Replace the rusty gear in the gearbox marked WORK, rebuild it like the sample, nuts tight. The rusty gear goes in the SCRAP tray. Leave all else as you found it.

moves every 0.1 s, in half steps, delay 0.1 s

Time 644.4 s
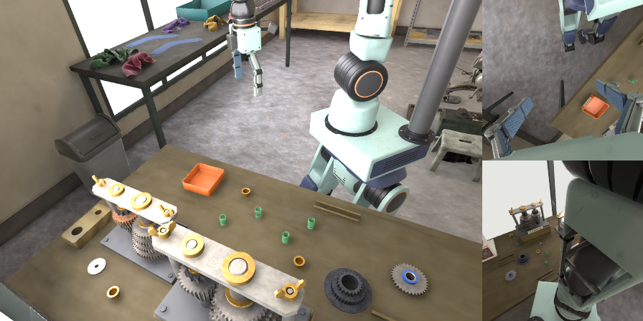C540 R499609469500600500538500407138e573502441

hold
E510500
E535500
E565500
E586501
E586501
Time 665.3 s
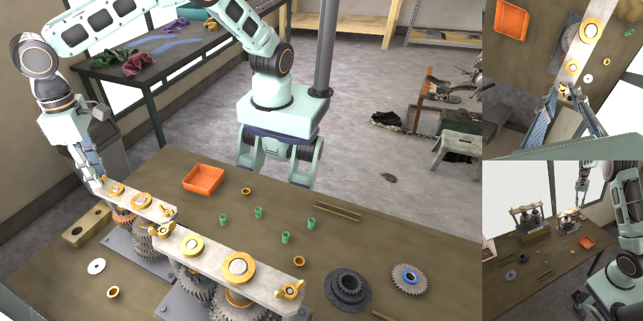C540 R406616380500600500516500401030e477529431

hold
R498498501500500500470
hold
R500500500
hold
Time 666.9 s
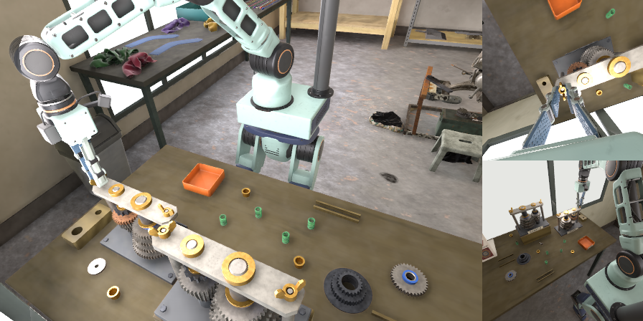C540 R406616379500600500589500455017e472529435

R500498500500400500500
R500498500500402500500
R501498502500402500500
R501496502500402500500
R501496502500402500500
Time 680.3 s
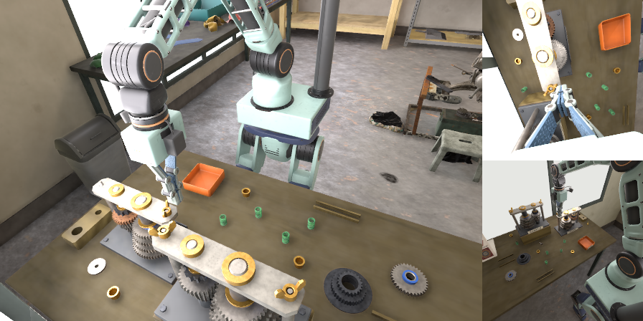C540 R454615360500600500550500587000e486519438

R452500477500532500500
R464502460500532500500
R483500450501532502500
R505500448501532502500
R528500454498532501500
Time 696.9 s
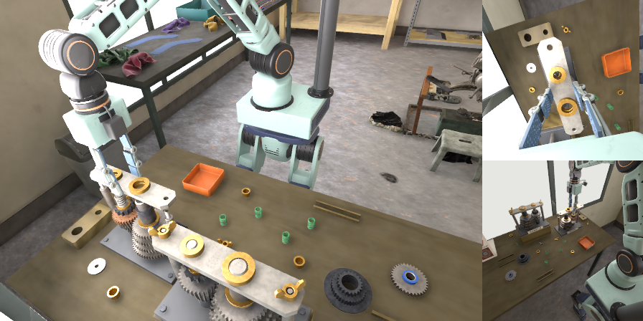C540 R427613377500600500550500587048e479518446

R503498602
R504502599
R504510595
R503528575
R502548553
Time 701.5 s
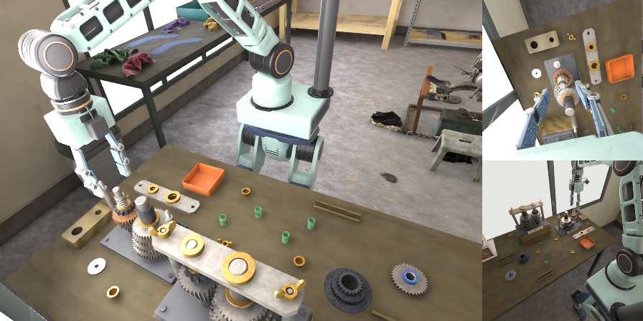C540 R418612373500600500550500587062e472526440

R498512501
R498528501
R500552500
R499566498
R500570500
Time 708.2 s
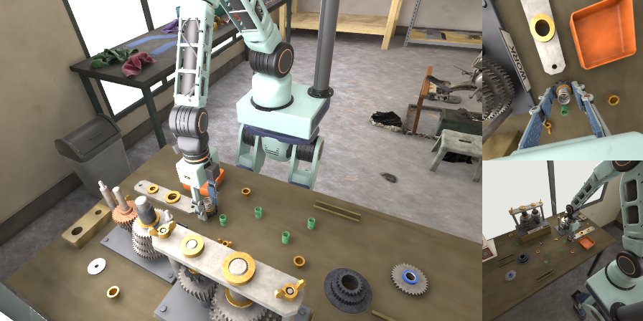C540 R465660388500600500550500587045e484520438

R500514500
R500508500
hold
hold
R500502500500500500512
R500500500
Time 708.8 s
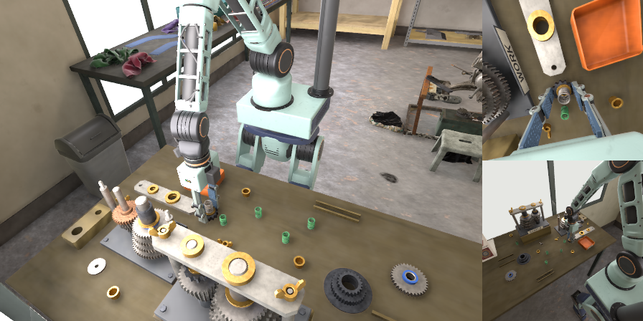C540 R465662388500600500550500587045e484521437

hold
hold
hold
hold
hold
R500486500
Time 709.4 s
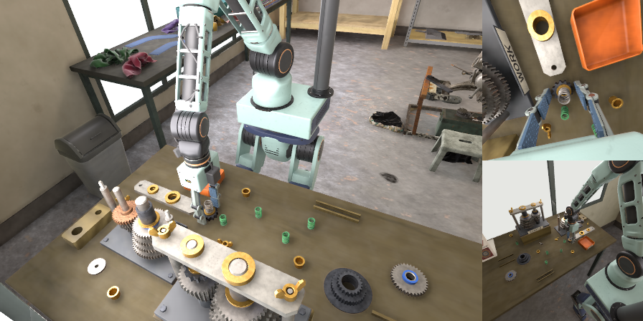C540 R465662388500600500550500587058e484521437

R500470500
R500448500
R498430501
R490418498
R478416493500500500485
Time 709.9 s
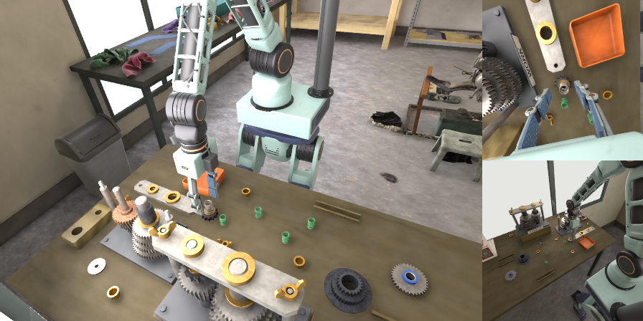C540 R465646388500600500550501587058e489514446

R460420487
R445422481
R435426479
R433426478
R427430477
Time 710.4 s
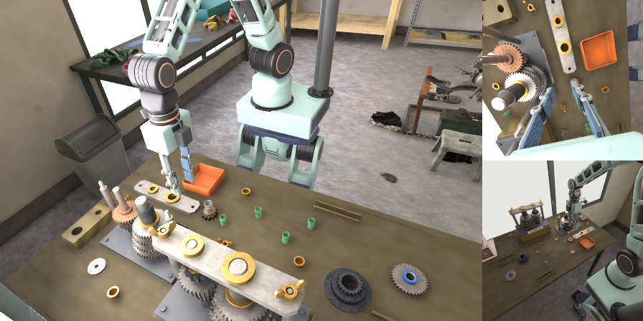C540 R450625383500600500550500587043e489512450

R425438476
R417452473
R410464470
R410482470500500500500
R417494473
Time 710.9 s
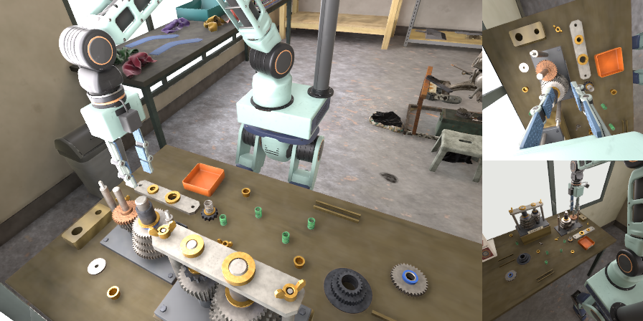C540 R428612376500600500550500587043e478520444

R437498478
R461500486
R484500495
hold
R500500500
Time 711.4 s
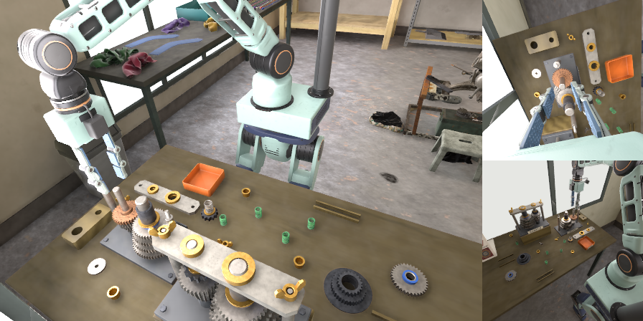C540 R418612373500600500550500587043e472526440

hold
R500502500
R500514500
R500530500
R499554498
R499572498
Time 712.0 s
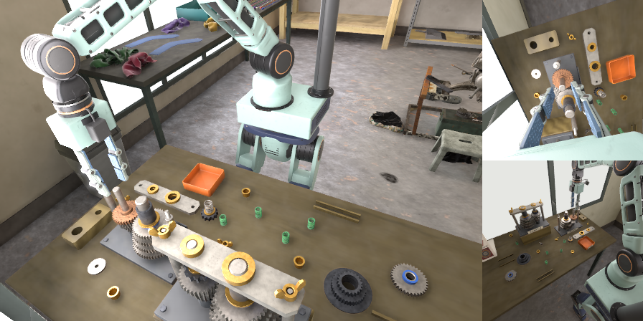C540 R418617373500600500550500587043e471527440

R502578499
R500568500e494516483
R500548500
R500530500
R500512500
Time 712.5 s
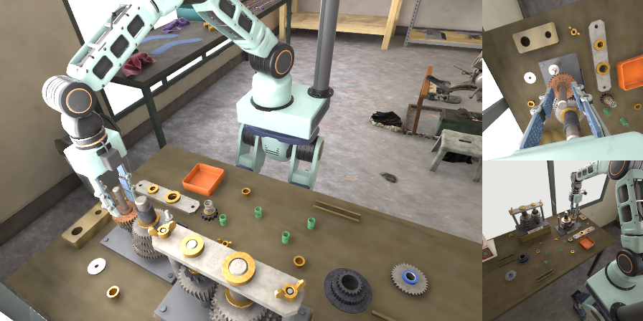C540 R418634373500600500550500587043e469531436

hold
R500500500
R500500500500500500460
R500500500500500500460
R500500500500500500460
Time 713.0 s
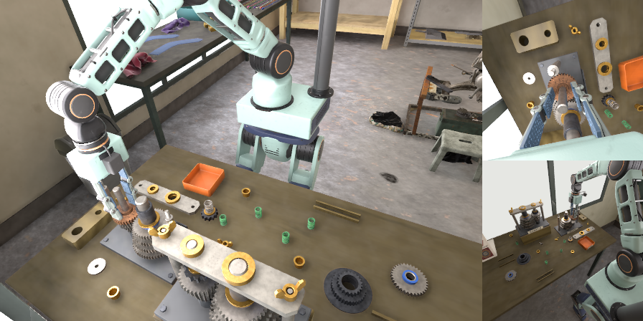C540 R418635373500600500550500587033e469531436

hold
hold
hold
hold
hold
R503500505
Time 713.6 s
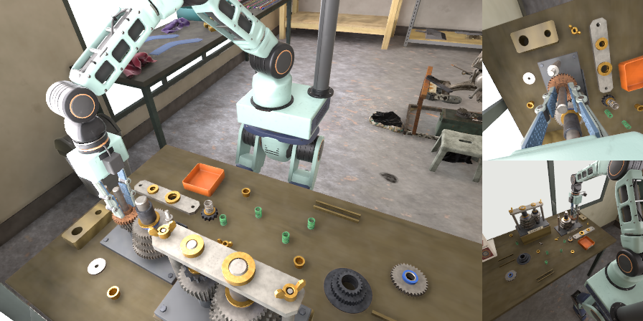C540 R418635373500600500550500587029e469531436

R506498508
R506492508
R503482505
R503476505
R502476504
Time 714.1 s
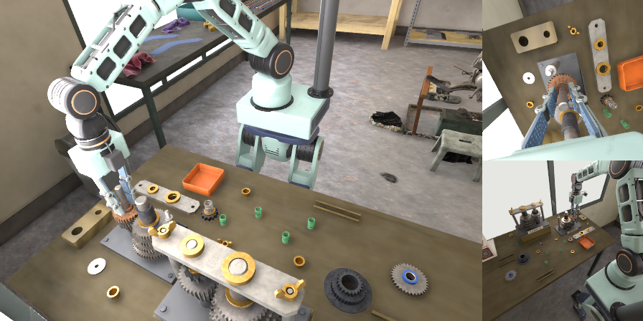C540 R419632374500600499550501587029e470529438

R502484504
R502490504
hold
hold
R503486505
R503476505
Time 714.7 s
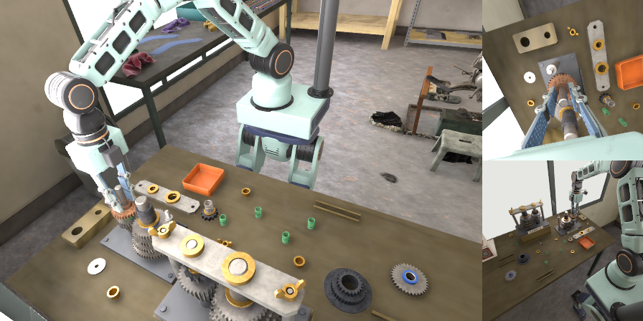C540 R419631374500600499550501587029e470528438

R503468505
R503466505
R503464505
R503464505
R503464505
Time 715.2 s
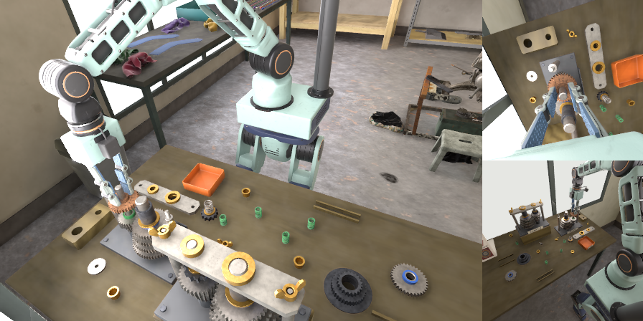C540 R419624374500600499550501587029e472526440

R503464505
R503464505
R503464505
R501468502
R500470500
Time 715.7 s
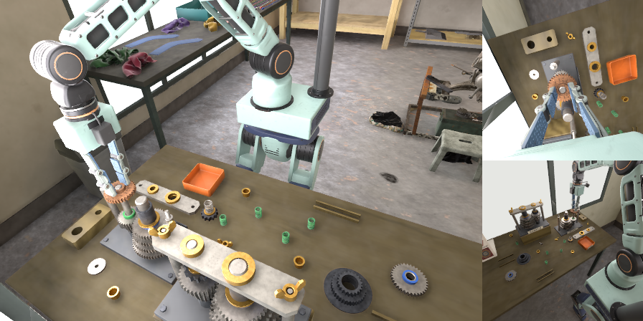C540 R419616374500600499550501587029e473524441

R500470500
R500466500
R500476500
hold
hold
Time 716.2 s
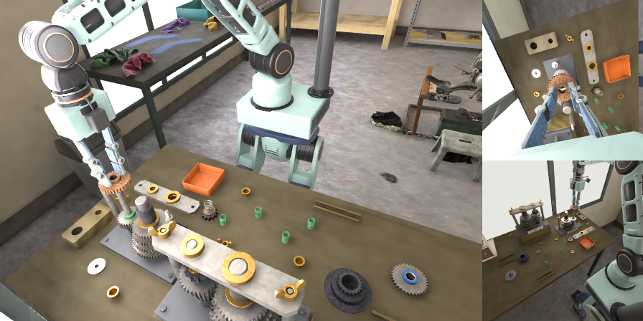C540 R419609374500600500550500587029e474524441

R509500509
R521502523
R539506545
R553514560
R562528569
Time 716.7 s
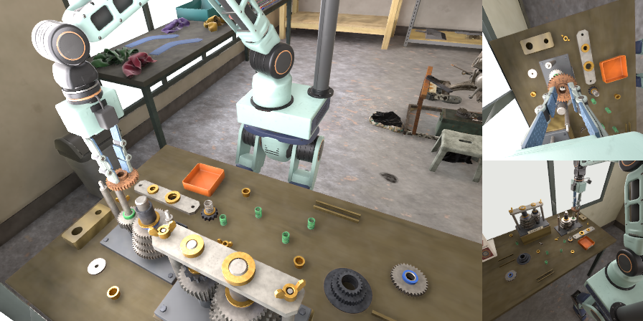C540 R425611381500600500550501587029e481517448

R562540569
R560552568
R556556566
R559560567
R558558565
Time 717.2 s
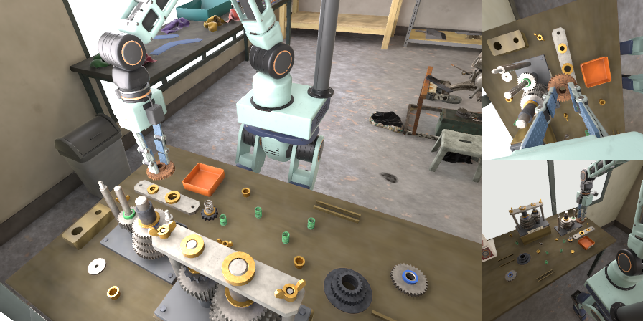C540 R441624399500600499550501587029e491509458

R558558565
R555558564
R554556562
R549550556
R537536542
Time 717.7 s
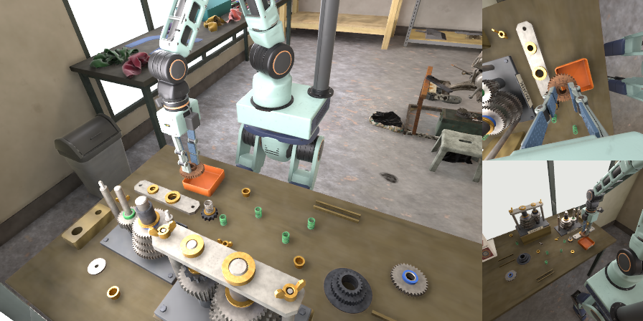C540 R457640416500600499550501587029e496507463

R523522527
R511508512
R502502504
hold
hold
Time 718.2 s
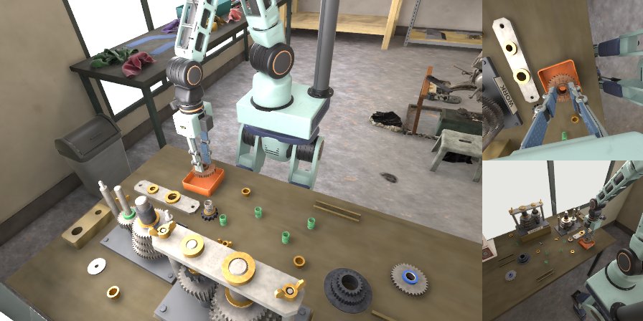C540 R461645421500600500550500587029e497506463

R495506498
R492518497
R492536497
R495548498
R497542499
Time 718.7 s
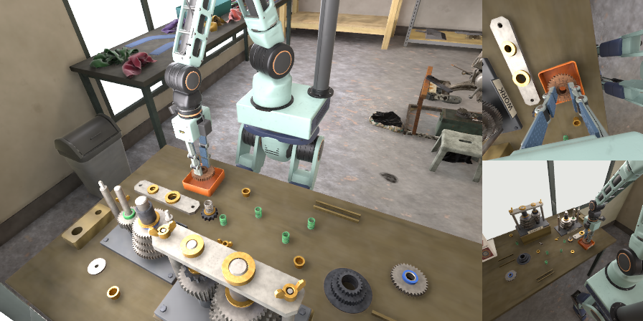C540 R459651421500600500550500587029e490509459

R500530500
R501520502
R500514500
R502506499
hold
